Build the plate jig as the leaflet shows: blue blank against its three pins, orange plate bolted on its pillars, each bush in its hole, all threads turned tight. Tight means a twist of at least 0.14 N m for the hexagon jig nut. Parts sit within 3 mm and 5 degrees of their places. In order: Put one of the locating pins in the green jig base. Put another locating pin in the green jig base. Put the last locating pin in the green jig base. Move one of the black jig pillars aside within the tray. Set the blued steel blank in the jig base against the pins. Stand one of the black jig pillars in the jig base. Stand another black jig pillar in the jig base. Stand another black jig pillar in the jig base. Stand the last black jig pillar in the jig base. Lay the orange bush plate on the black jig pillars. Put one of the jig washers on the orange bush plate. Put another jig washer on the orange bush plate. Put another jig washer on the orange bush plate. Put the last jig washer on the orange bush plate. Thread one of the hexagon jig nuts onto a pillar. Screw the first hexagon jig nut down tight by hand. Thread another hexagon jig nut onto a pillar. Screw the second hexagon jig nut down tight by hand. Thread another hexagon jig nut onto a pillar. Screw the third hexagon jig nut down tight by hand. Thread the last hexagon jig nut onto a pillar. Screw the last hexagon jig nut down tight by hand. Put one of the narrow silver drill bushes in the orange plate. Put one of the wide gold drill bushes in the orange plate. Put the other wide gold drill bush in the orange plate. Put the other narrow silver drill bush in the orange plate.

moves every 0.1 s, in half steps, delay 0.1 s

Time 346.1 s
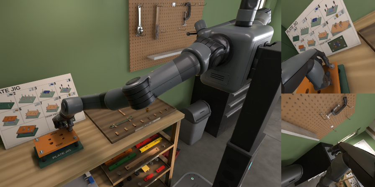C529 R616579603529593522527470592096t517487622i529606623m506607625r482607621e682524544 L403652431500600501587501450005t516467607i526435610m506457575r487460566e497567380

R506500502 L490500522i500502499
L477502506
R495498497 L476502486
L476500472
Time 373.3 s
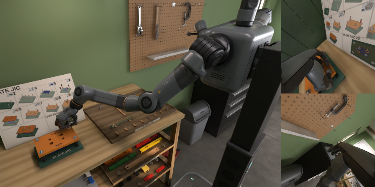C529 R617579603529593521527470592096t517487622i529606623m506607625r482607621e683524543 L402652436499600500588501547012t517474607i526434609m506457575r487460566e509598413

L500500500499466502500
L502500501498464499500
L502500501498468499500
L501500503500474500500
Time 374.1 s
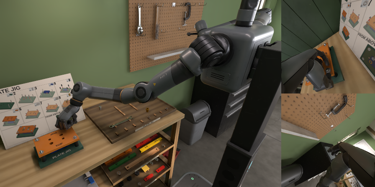C529 R617579603529593521527470592096t517487622i529606623m506607625r482607621e683524543 L403652436499600499565501576012t517474607i526434609m506457575r487460566e504591425

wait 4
L503498499
hold
hold
hold
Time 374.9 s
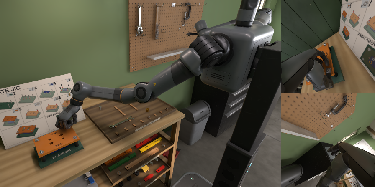C529 R617579603529593521527470592096t517487622i529606623m506607625r482607621e683524543 L403652436499600499565501576012t517474607i526434609m506457575r487460566e504592424

L501500496i500501500
L503500492t501497500i500503499m500500498r500500499
L503500492t500499500i500501500m500499500r500500501
Lt501497499i500503499m500500499r500500499
Lt500501500i500500501m500500501r500500501
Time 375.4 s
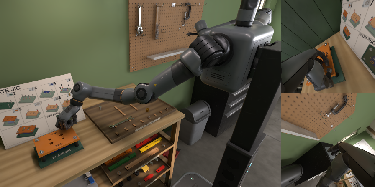C529 R617579603529593521527470592096t517487622i529606623m506607625r482607621e683524543 L403651435499600499565501576010t517472607i526436608m506456574r487460566e505592423

L501500498t500499501i500502501
Lt500497501i500504501
Li500505500
Lt500496500i500505500
Li500505500
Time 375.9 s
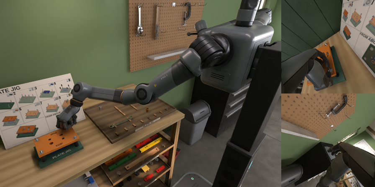C529 R617579603529593521527470592096t517487622i529606623m506607625r482607621e683524543 L403652435499600499565501576005t518469608i525440609m506456575r487460567e505592423

Lt500497500i500505500
Lt500501499i500501499
Lt500498498i500504497m500500499r500500499
Lm500500498r500499498
Lt500496499i499505498m500500497r500500497
Lt501495499i500506498m500500497r500500497
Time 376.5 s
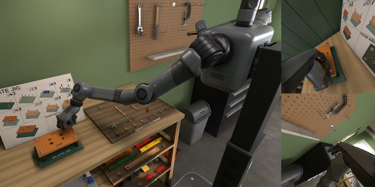C529 R617579603529593521527470592096t517487622i529606623m506607625r482607621e683524543 L403652434499600499564501576002t517468607i525444609m506456574r487460566e505592423

Li500506497m500500497r500500498
Lt501494498i500507496r500499498
Lt501493497m500500498
Li499508495
L500500500500504500500
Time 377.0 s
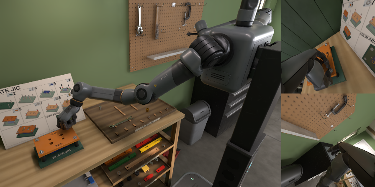C529 R617579603529593521527470592096t517487622i529606623m506607625r482607621e683524543 L403651434499600499565501576001t517468607i525444610m506456570r487459562e505592423

L500500500500516500500t501492497i499509495m500500499r500500499
L500500500500530500500t501491496i499510494r500500498
L498500499500538500500t501490496i499511494m500500499e517520456
L498500499500540500500
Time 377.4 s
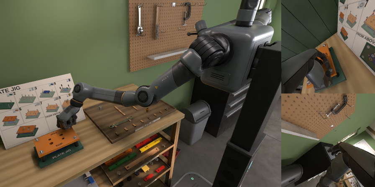C529 R617579603529593521527470592096t517487622i529606623m506607625r482607621e683524543 L403651435499600499573501568001t517467607i525444610m506456569r487459561e507595420

L498500499500540500500t502489495i499512492m500500498
L498500499500538500500
L500500500500538500500t502488494i499513491r500499499
L500500500500538500500
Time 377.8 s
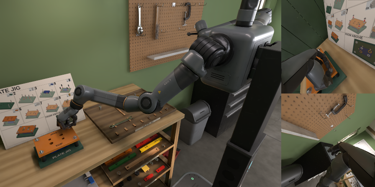C529 R617579603529593521527470592096t517487622i529606623m506607625r482607621e683524543 L403651435499600499589501545001t518467608i525444610m506456567r487459560e509598412

L500500500500528500500t502486494i499514491m500499499r500499499
L500500500499518502500
L500500500499514502500t502485493i499515490r500500499
L501500498500514500500
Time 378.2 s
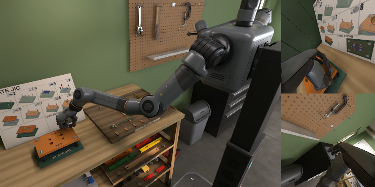C529 R617579603529593521527470592096t517487622i529606623m506607625r482607621e683524543 L403652435499600499597501525001t518467608i525444610m506455566r487458559e511599407

L500500500500496500500t502484492i499516488m500500499r500500499
hold
Li499517487m500500498r500499499
hold
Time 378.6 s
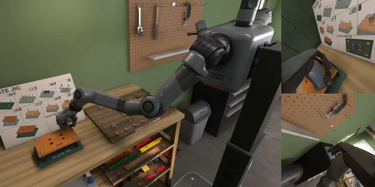C529 R617579603529593521527470592096t517487622i529606623m506607625r482607621e683524543 L403651435499600499597502524001t517467608i525444610m506455565r487458558e511599407

hold
L500500500500514500500
L500500500500528500500
L500498500500534500500
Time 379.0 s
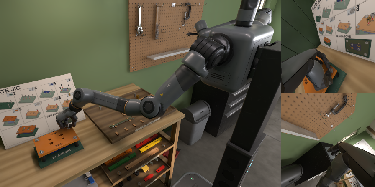C529 R617579603529593521527470592096t517487622i529606623m506607625r482607621e683524543 L403652435499600499598502518001t517467608i525444610m506455564r486457557e511599406

L500498500500534500500
L500498500500534500500
L500498500499534502500
L500498500499534502500
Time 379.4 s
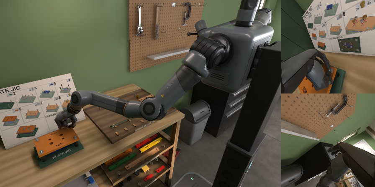C529 R617579603529593521527470592096t517487622i529606623m506607625r482607621e683524543 L402652435499600499600501494001t518467608i525444610m506455564r486457557e511598401

L500498500500532500500
L501500498500492500500
hold
hold
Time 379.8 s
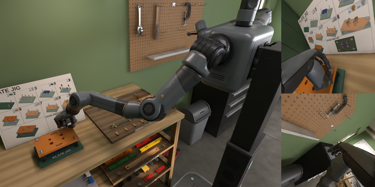C529 R617579603529593521527470592096t517487622i529606623m506607625r482607621e683524543 L402652435498600499599502487001t517467608i525444610m506455564r486457557e511597399

hold
hold
L500498500500516500500
L500498500500532500500
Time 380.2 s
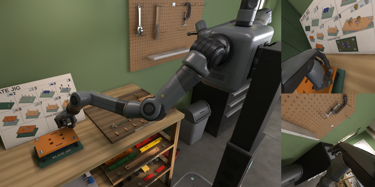C529 R617579603529593521527470592096t517487622i529606623m506607625r482607621e683524543 L402652435498600499599502487001t517467608i525444610m506455564r486457557e511598400

L502498501500538500500
L502498501500540500500
L502498501500540500500
L502498501500538500500
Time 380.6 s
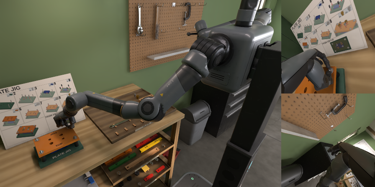C529 R617579603529593521527470592096t517487622i529606623m506607625r482607621e683524543 L402652435498600499592501461002t518467608i525444610m506455564r486457557e509595396

L503498502500524500500
L503498502502510501500
hold
hold
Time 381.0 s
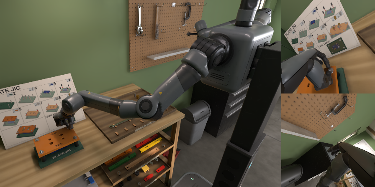C529 R617579603529593521527470592096t517487622i529606623m506607625r482607621e683524543 L402652435498600499586502448002t518468609i525444610m506455564r486457557e507592394

L503498502500516500500
L503498502500530500500
L503500502500536500500
L503500502500532500500
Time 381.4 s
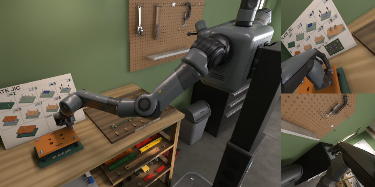C529 R617579603529593521527470592096t517487622i529606623m506607625r482607621e683524543 L402652435497600499578502437002t518468609i525444610m506455564r486457557e506591394

L504498501500520500500
hold
L503498499500502500500
hold
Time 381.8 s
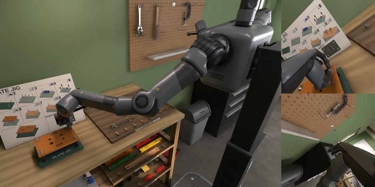C529 R617579603529593521527470592096t517487622i529606623m506607625r482607621e683524543 L402652435497600499570502428002t518468609i525444610m506455564r486457557e503588394

Lt501486493i499514491r500500499
Lt500495498i499505497r500500499
Lt500501500i500499500r500500501
Lt500502500r500500501
Lt500503500i500498500
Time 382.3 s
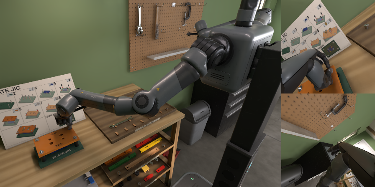C529 R617579603529593521527470592096t517487622i529606623m506607625r482607621e683524543 L402652435497600499570501428002t518468609i525443610m506455564r486457557e503588394

Lt500503500i500497500
Lt500505500i501493500m500500502r500501501
Li501493499m500501506r500502504
Lt500502499m500500506r500501505
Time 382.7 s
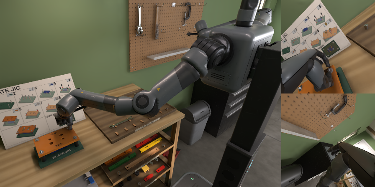C529 R617579603529593521527470592096t517487622i529606623m506607625r482607621e683524543 L402651435497600499570502428010t518473609i525438610m506455565r487458558e503588394

Lt500500499m500500506r500501505
Lm500500505r500501505
Lt500499500m500501504
Lm500500503
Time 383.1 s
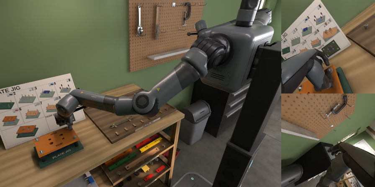C529 R617579603529593521527470592096t517487622i529606623m506607625r482607621e683524543 L402651435497600499570502428012t518473608i526434609m506456573r487459565e503588394

Lr500500501
hold
L500500500500498500500t499501500
L499500502501486498500
L499500502502472497500
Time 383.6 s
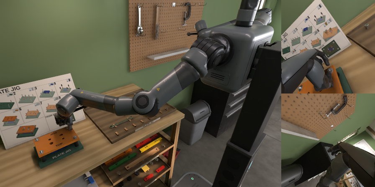C529 R617579603529593521527470592096t517487622i529606623m506607625r482607621e683524543 L402651435497600500571502430011t517473608i526434609m506456575r487459566e503588394

L500500500501466496500
L500498500501464498500
L500498500500464500500
L501500498500464500500
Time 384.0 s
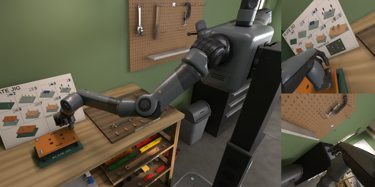C529 R617579603529593521527470592096t517487622i529606623m506607625r482607621e683524543 L402651435500600501586501450012t517473608i526434609m506456575r487459566e506591394

L501500498500464500500
L501502498500464500500
L500500500500464500500
L500500500500466500500
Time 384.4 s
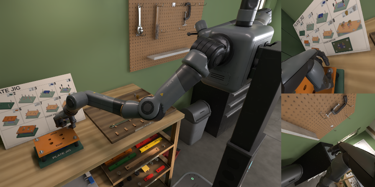C529 R617579603529593521527470592096t517487622i529606623m506607625r482607621e683524543 L402651435500600501597501474012t517473608i526434609m506456575r487459566e509595396

L503502499500466500500
L501502498498464499500
L501502498498464499500
L501500498499464502500
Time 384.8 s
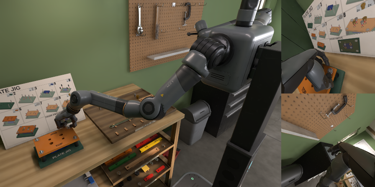C529 R617579603529593521527470592096t517487622i529606623m506607625r482607621e683524543 L402651435500600501600500500012t517473608i526434609m506456575r487459566e511597400

L502500501500464500500
L502500501500464500500
L502500501498466499500
L501500498498466499500
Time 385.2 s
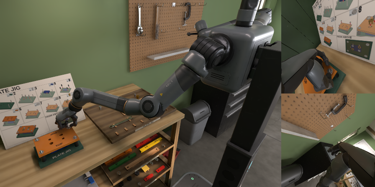C529 R617579603529593521527470592096t517487622i529606623m506607625r482607621e683524543 L403651435499600501596500527012t517473608i526434609m506456575r487459566e511598406

L502502501500464500500
L502502501500464500500
L502500501500466500500
L502500501500466500500
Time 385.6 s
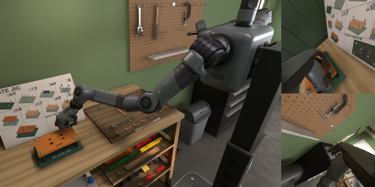C529 R617579603529593521527470592096t517487622i529606623m506607625r482607621e683524543 L403651435499600501586500551012t517473608i526434609m506456575r487459566e509597412

L503502499498464499500
L502500501498464499500
L502500501500464500500
L502500501501466498500
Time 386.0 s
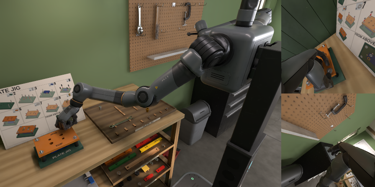C529 R617579603529593521527470592096t517487622i529606623m506607625r482607621e683524543 L403651435499600501570500572012t517473608i526434609m506456575r487459566e506594420

L500500500501472498500
L500500500500478500500
L500500500498486499500
L502498501498492499500
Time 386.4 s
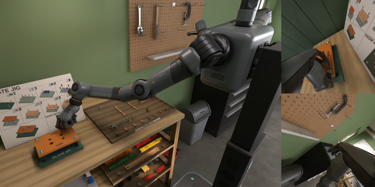C529 R617579603529593521527470592096t517487622i529606623m506607625r482607621e683524543 L403651435499600501554499584012t517473608i526434609m506456575r487459566e502589426

hold
L500500500
hold
hold
